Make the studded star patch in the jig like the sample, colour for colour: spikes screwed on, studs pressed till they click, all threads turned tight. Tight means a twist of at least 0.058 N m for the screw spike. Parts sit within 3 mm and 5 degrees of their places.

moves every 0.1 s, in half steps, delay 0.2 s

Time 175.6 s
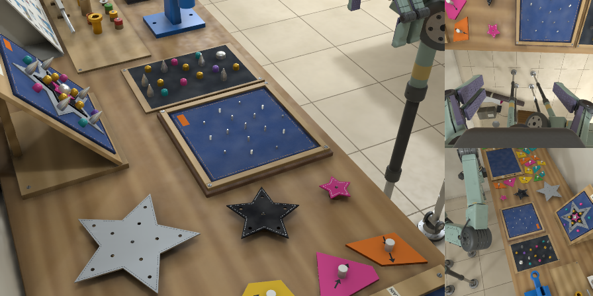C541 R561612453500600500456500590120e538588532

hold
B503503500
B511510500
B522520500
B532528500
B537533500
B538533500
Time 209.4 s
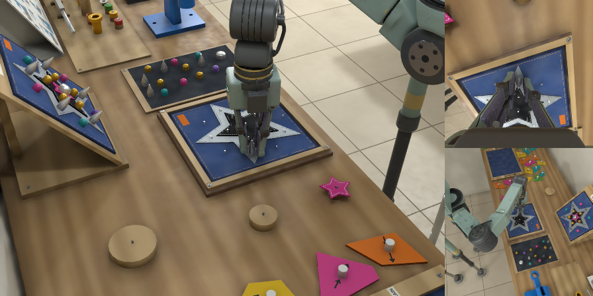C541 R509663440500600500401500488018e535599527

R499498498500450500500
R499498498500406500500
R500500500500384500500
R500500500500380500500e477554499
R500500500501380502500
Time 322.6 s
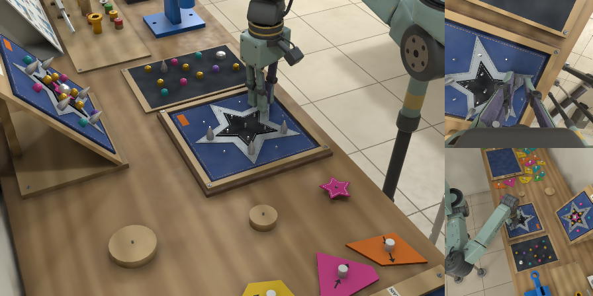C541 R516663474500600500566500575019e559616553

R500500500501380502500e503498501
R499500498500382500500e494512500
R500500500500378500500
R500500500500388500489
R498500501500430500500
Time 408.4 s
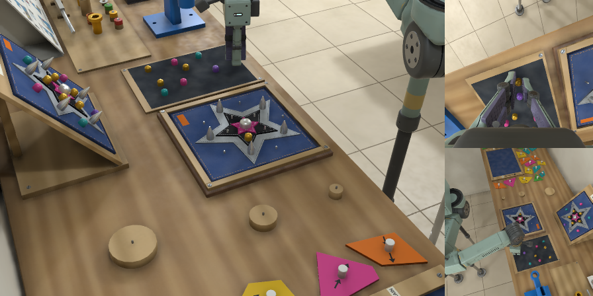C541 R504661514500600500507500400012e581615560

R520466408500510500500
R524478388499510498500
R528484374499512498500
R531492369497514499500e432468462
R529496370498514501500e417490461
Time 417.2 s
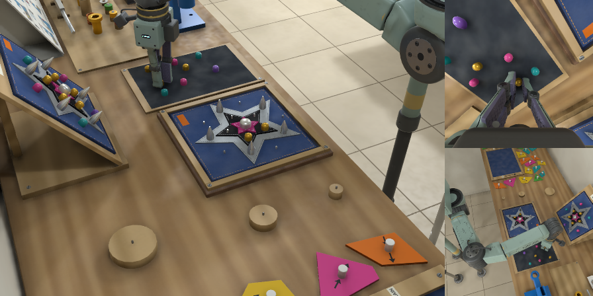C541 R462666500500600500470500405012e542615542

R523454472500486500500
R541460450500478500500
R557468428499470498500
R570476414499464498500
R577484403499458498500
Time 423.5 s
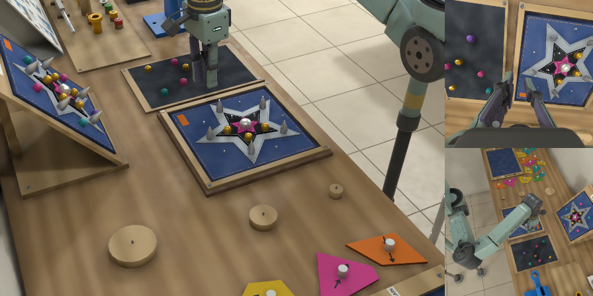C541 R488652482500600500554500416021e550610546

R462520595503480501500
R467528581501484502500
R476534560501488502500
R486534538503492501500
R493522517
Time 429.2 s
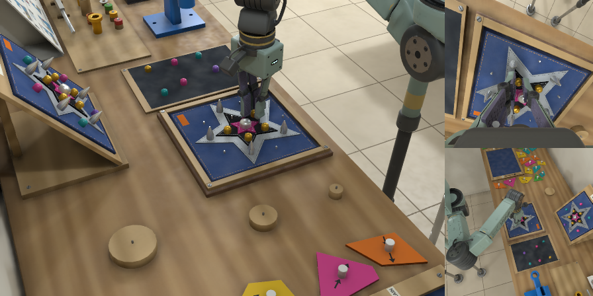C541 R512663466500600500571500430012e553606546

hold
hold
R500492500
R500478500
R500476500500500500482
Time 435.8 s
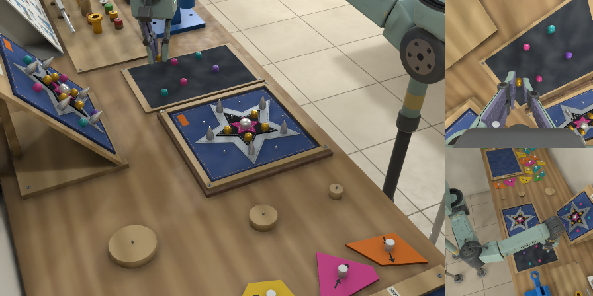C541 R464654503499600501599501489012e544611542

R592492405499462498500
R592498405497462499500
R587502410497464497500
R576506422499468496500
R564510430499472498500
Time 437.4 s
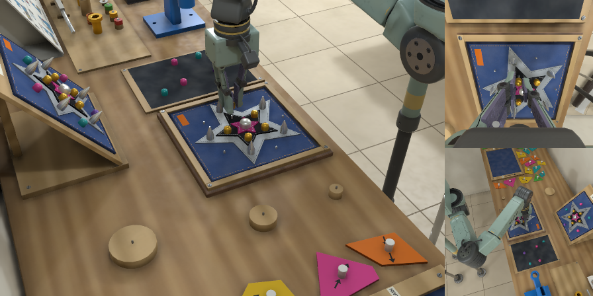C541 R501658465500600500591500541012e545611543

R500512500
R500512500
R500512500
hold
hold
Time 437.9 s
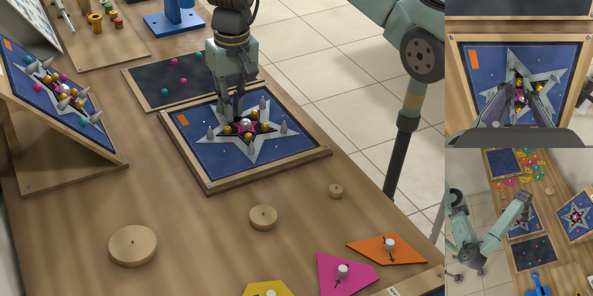C541 R501662465500600500591500542012e545613543

hold
R500502500502500499510
R500502500500500500506
hold
hold
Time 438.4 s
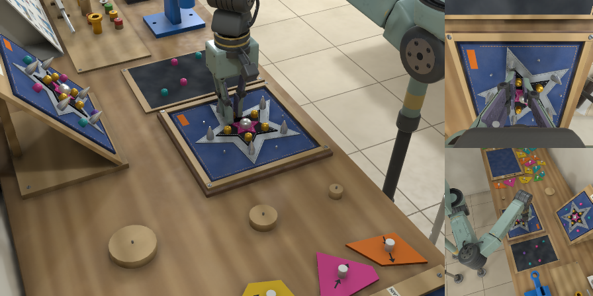C541 R501663465500600500591500541012e545613543

R500492500
R500478500
R500476500502500499482
hold
R499498498500500500500
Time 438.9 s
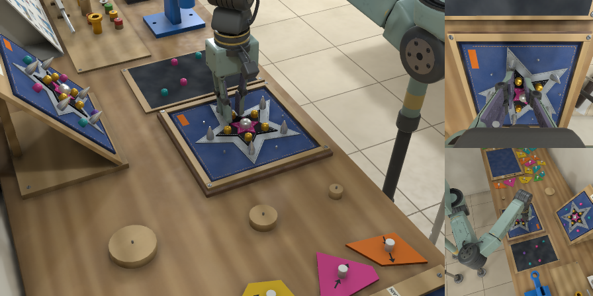C541 R501661465500600500591500541018e545613543

R500500500
hold
hold
R497502499
R495506497
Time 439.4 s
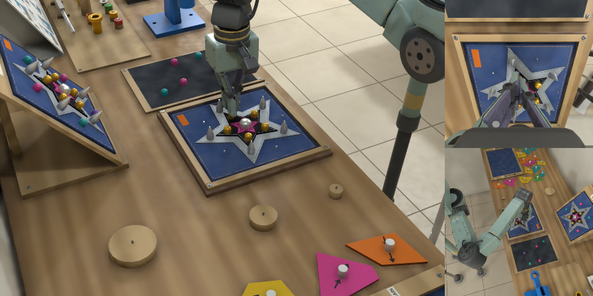C541 R501660465500600500591500541000e545612543

R495512497
R497518499
R500520500
R500530500
R500532500
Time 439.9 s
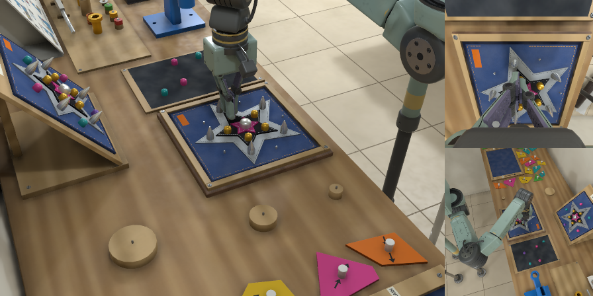C541 R500661465500600500591500541000e544612543

hold
hold
R500508500
R500488500499500498521
R500472500
R499464503
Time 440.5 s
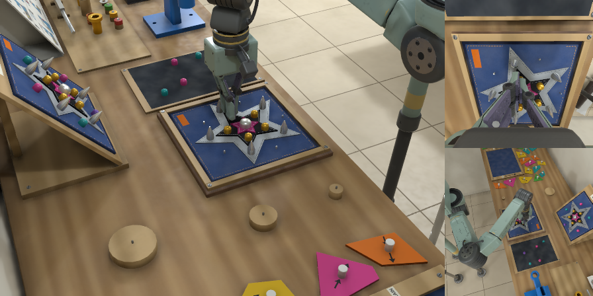C541 R500661465499600500591501541000e544612543

R485472511
R469480522
R447486539
R429490553
R413500564
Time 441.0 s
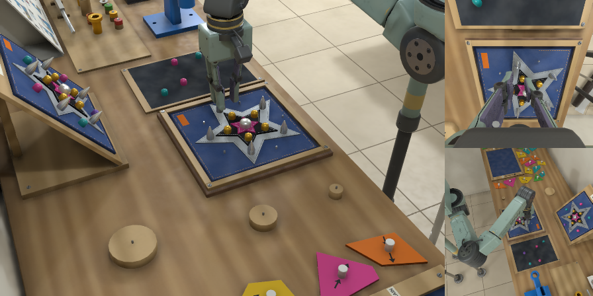C541 R497654467500600499591500541021e545610542

R410508568
R411518565
R418526559
R437536547
R458542532
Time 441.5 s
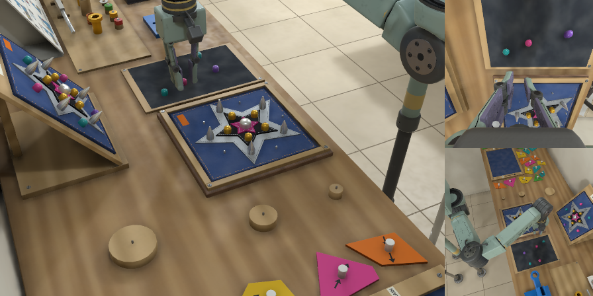C541 R475655483501600499591500541021e542613541

R478530515
hold
hold
hold
R500512500
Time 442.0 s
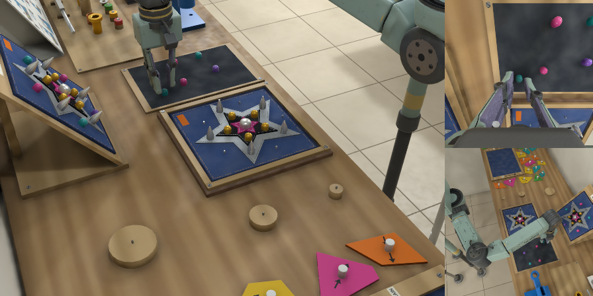C541 R465662491500600499591500541021e539618540

R500524500
R500524500
R500514500
hold
R500502500
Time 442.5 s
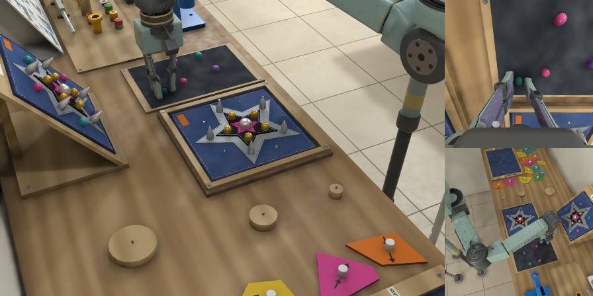C541 R465666491500600500591500541021e539619541

R500502500500500500487
hold
R500500500
hold
hold
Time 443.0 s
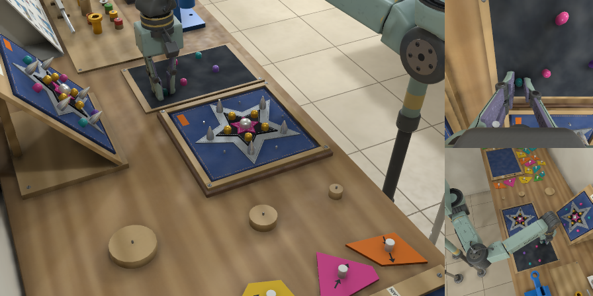C541 R465667491500600500591500541017e540620541

hold
R500500500500500500495
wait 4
R500482500
R501464497
R510458491
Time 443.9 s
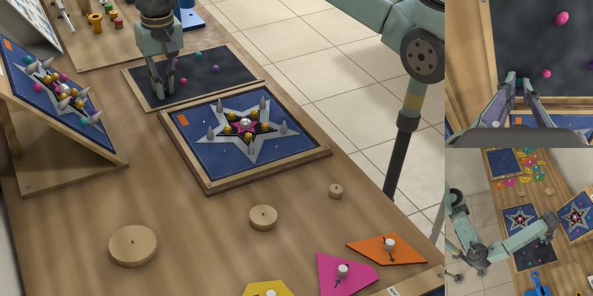C541 R465666491500600500591500541012e540620541

R522462483
R539468469
R554472456
R568476441
R578482434
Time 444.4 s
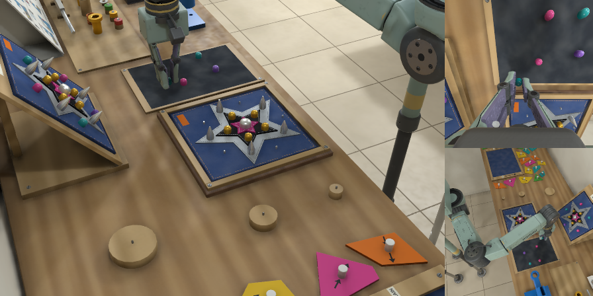C541 R469658488500600500591500541012e541615540

R588486425
R593488421
R595494421
R594498419
R589502422499500498500
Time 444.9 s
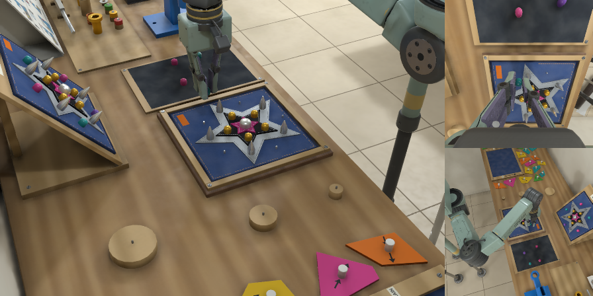C541 R491652469499600500591501541012e543610541

R586504427e485472473
R575508437
R561510448
R543514462
R528514475
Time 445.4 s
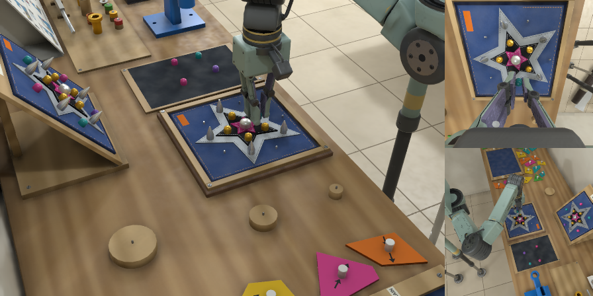C541 R513652451499600501591500542012e540603535

R513510488
hold
hold
R500500500
R500502500
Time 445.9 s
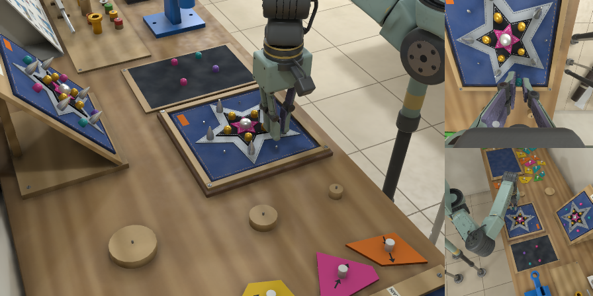C541 R521655443500600500591500541012e537602532

R500514500
R502528499
R502532499
R500528500
R500520500
R500514500
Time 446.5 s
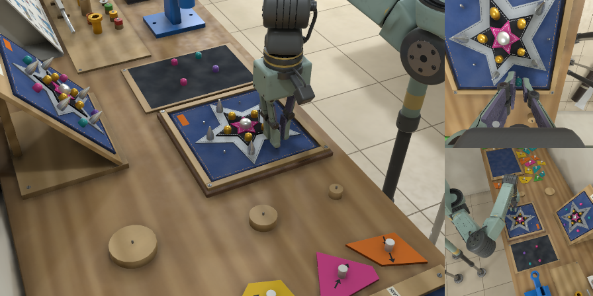C541 R521659443500600500591500542012e537604532

R500512500
R500510500
R500506500
hold
hold
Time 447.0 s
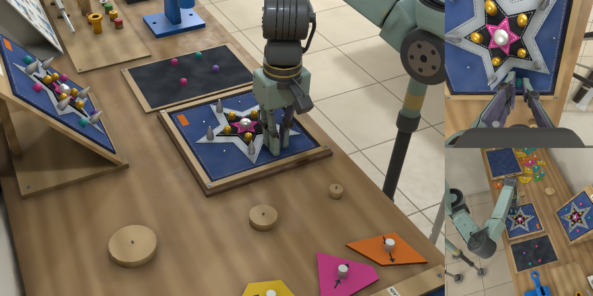C541 R521664443500600500591500541012e536605532

R500504500500500500510
R500504500500500500506
hold
hold
R500492500
R500478500
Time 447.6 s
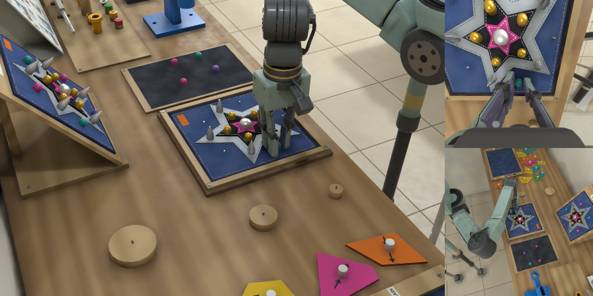C541 R521665443500600500591500541018e536606532

R500476500500500500482
R500486500
hold
hold
hold
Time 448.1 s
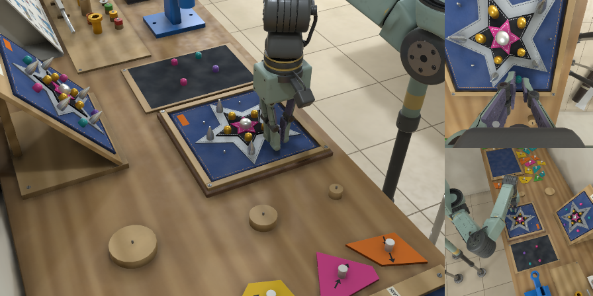C541 R522661443500600500591500541008e537604532

hold
R497504499
R493508498
R493512498
R497516499
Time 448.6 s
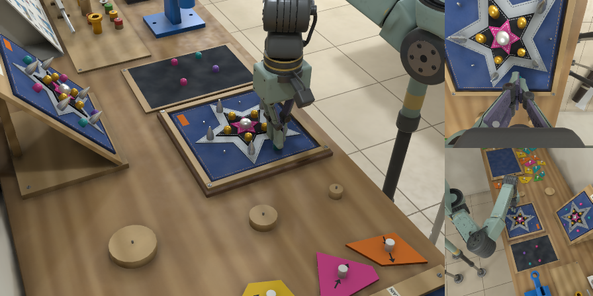C541 R521661443500600500591500541000e536604532

R500520500
R500528500
R500532500
hold
hold
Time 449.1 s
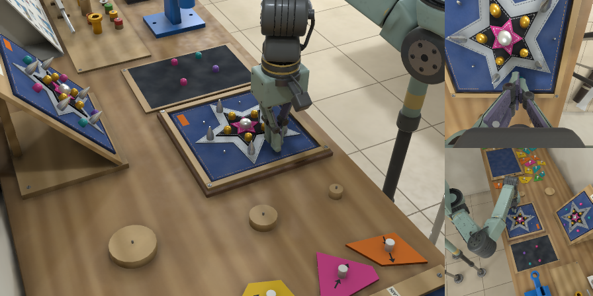C541 R520663443499600500591501541000e536605532

R500508500
R500484500499500498521
R500466500500500500500
R501458502
R493468511
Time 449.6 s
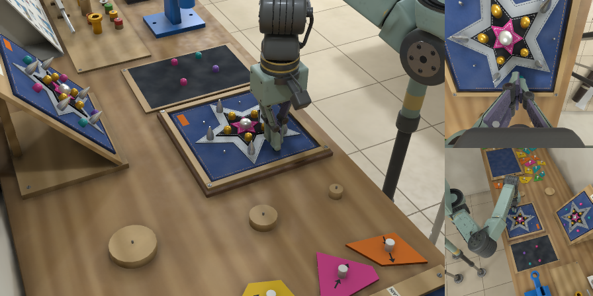C541 R520662442500600500591500542000e536605532

R484480522
R469486537
R456488555
R443492572
R435494581
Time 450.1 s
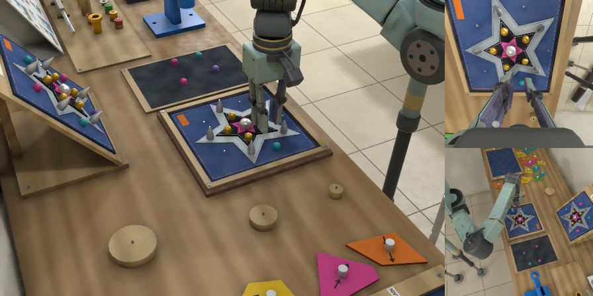C541 R516653449500600500591500541021e539603534

R427498589
R424502594e530518530
R423506597
R423510597e524502518
R428514591e522488510
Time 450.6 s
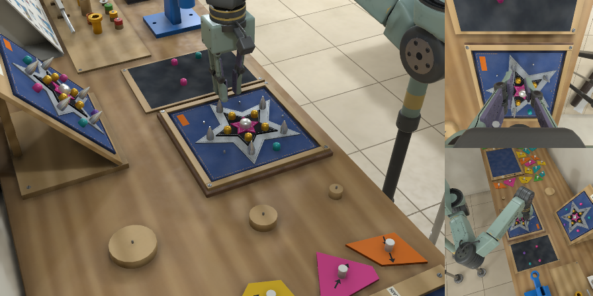C541 R497653472500600500591500541021e547610544

R429516589e513496507
R438520576e501510504
R448526562
R465530542
R477532528
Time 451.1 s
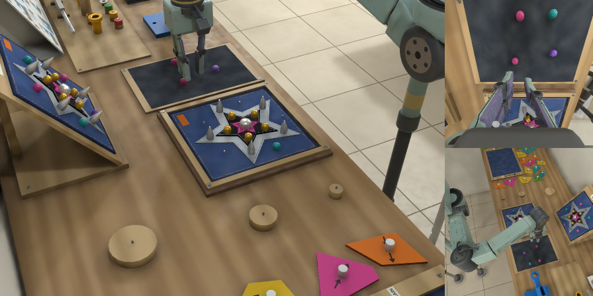C541 R479657495501600499591500541021e551611547

R487520512
hold
hold
hold
R500512500
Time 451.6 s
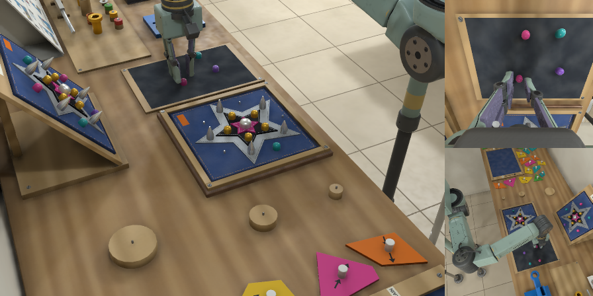C541 R475662500500600500591500541021e551615548

R503522501
R503522501
R500514500
hold
hold
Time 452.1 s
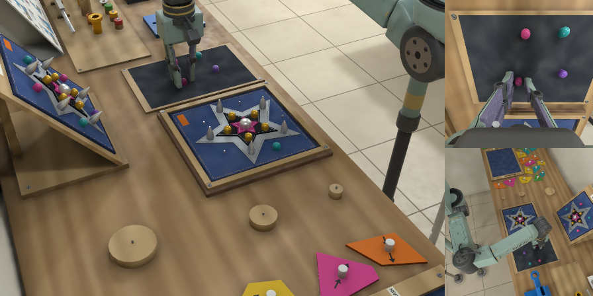C541 R475666500500600500591500541021e551616548

R500500500500500500487
hold
hold
hold
hold
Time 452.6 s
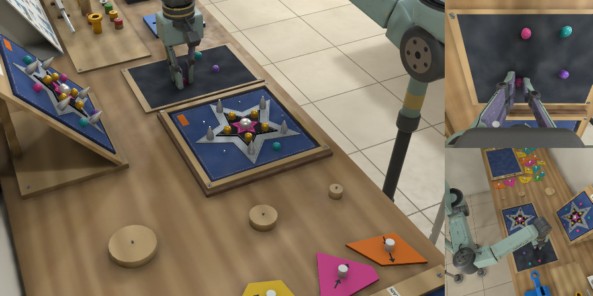C541 R475666500500600500591500541013e551617548

hold
R500500500500500500495
hold
hold
hold
hold
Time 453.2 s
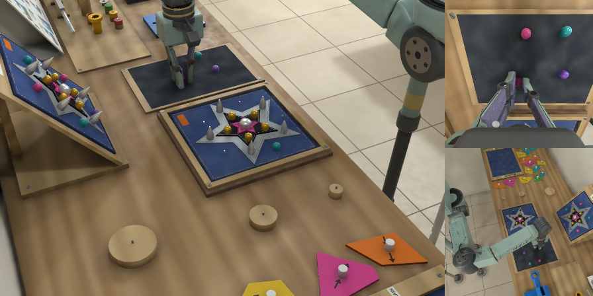C541 R475666500500600500591500541012e551617548

R500482500
R501464497
R506456486
R510458472
R518466450
R526470429
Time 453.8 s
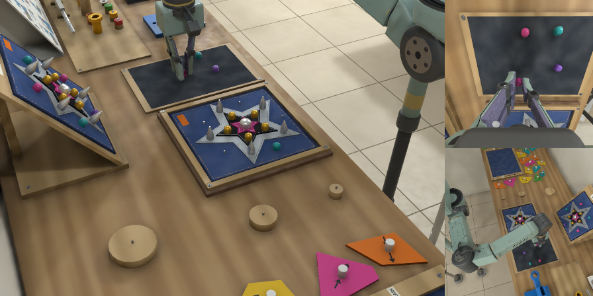C541 R476659498500600500591500541012e551614547

R534476408
R540482398
R544486384
R544492384
R541498389
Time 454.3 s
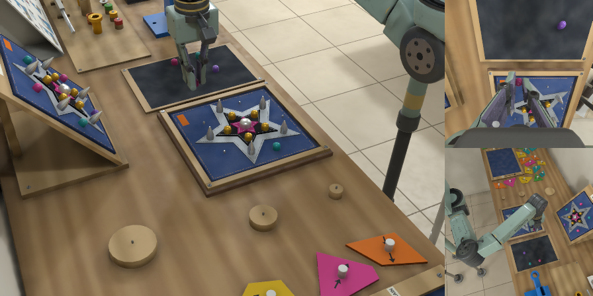C541 R483653479499600501591500542012e546607542

R542502391
R537506403
R531510417
R522516441
R514516462
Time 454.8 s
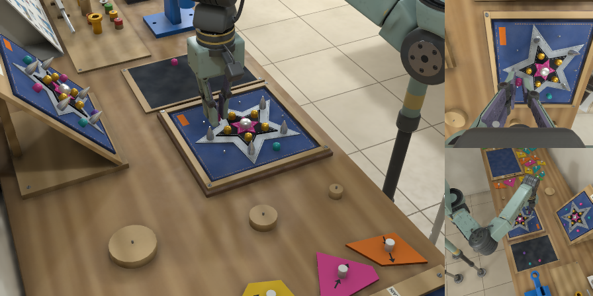C541 R494652450499600501591500541012e535602529

R507510481
hold
hold
hold
hold
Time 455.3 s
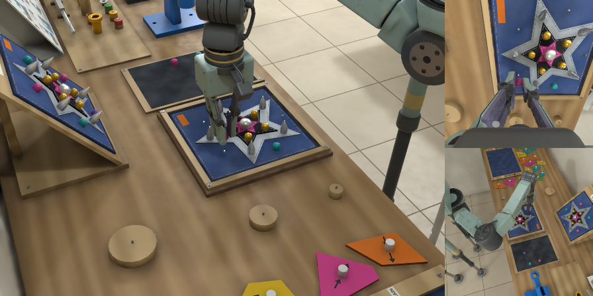C541 R498655440500600500591500541012e531602524

R500516500
R498530501
R498534501
R500526500
R502520499
R500516500
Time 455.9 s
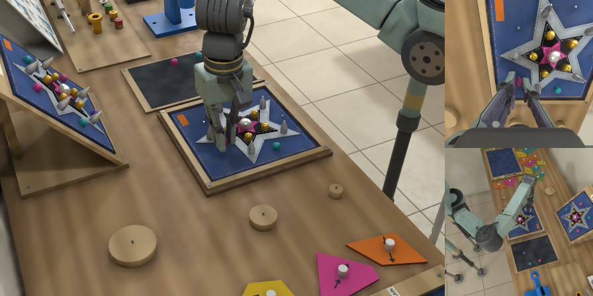C541 R497660440500600500591500542012e530604524

R498512501
R500510500
R500506500
hold
R500504500
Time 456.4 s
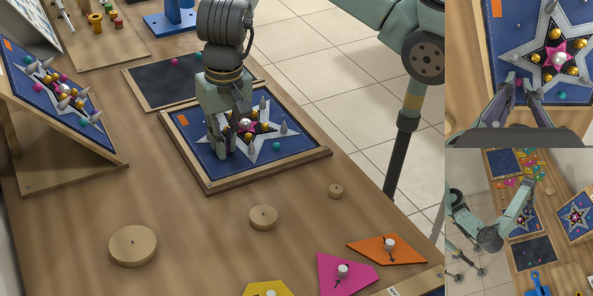C541 R497664440500600500591500541012e529606525

hold
R500504500500500500510
R500504500500500500507
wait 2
R500496500
R500486500
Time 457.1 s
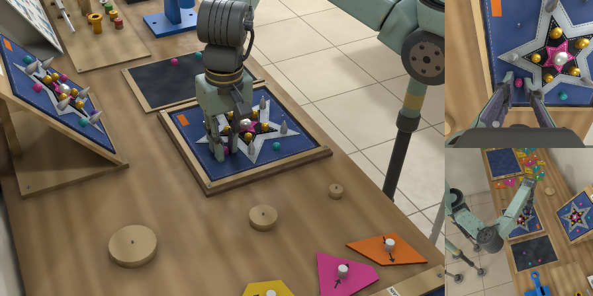C541 R497665440500600500591500541019e529606525

R500476500
R500480500
hold
hold
R500500500500500500481
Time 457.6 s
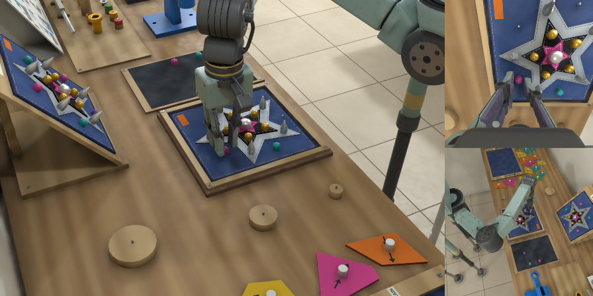C541 R497661440499600500591500541019e530605525

hold
hold
hold
hold
hold
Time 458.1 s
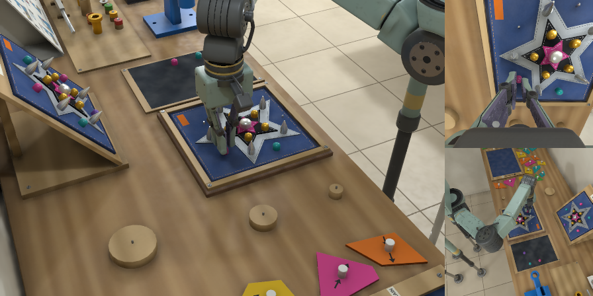C541 R497661440499600500591500541005e530605525

hold
R497504499
R495510497
R495516497
R497518499
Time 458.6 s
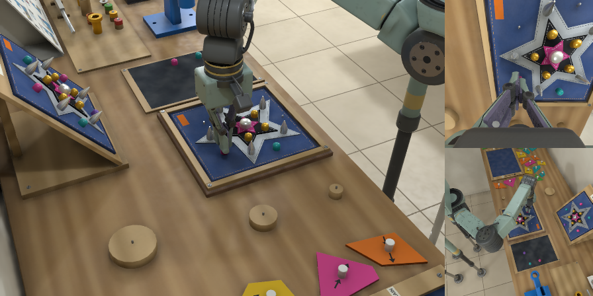C541 R497661440500600500591500541000e530605524

R500524500
R500532500
hold
hold
R498506501
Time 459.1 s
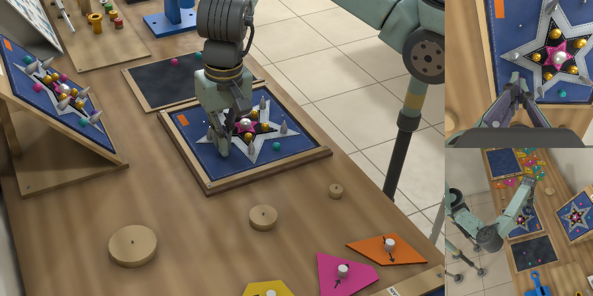C541 R497663440499600500591501541000e529606524

R498484501501500497521
R498466501
R501456502e510474499
R502468512
R499480525
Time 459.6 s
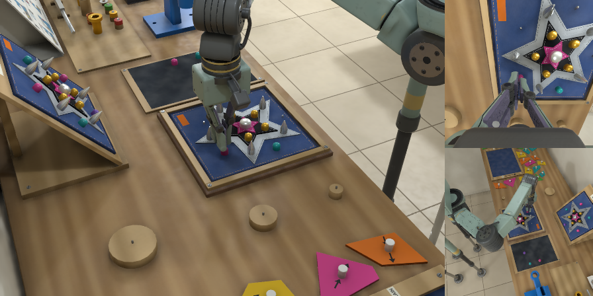C541 R497658440500600500591500541005e529604524

R496486547
R495488571
R494492590
R493494605
R493498613
